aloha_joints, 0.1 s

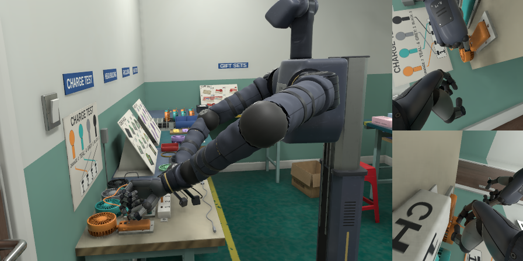R joints 64 0 -107 59 -33 -21 45, 646 164 40, 89 10 -45, -9 99 6, 0, tips 19 36 105, 19 54 108, 7 46 63, -10 43 56, -22 42 51. L joints 83 55 -120 108 -9 -56 43, 610 316 116, 61 62 -49, -71 70 0, 11, tips 18 -28 106, 18 -65 108, 7 -44 74, -10 -40 66, -21 -39 60. Torso joints 709. Base. Camera 397 1113 521, 1 -98 -21, -100 -1 -3
[1.446, 0.958, -2.094, 1.879, -0.165, -0.983, 0.755, 0.12, 0.018, -0.028, 0.106, 0.018, -0.065, 0.108, 0.007, -0.044, 0.074, -0.010, -0.040, 0.066, -0.021, -0.039, 0.060, 1.123, -0.007, -1.876, 1.030, -0.568, -0.363, 0.791, 0.00, 0.019, 0.036, 0.105, 0.019, 0.054, 0.108, 0.007, 0.046, 0.063, -0.010, 0.043, 0.056, -0.022, 0.042, 0.051, 0.709, 0.000, 0.000, 0.000]

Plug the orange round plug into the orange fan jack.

[1.445, 0.959, -2.094, 1.877, -0.166, -0.980, 0.756, 0.11, 0.017, -0.028, 0.106, 0.018, -0.065, 0.108, 0.007, -0.044, 0.075, -0.010, -0.040, 0.066, -0.021, -0.039, 0.059, 1.118, -0.013, -1.871, 1.023, -0.574, -0.364, 0.794, 0.00, 0.025, 0.057, 0.094, 0.023, 0.037, 0.095, 0.007, 0.046, 0.063, -0.010, 0.044, 0.056, -0.021, 0.042, 0.051, 0.709, 0.000, 0.000, 0.000]
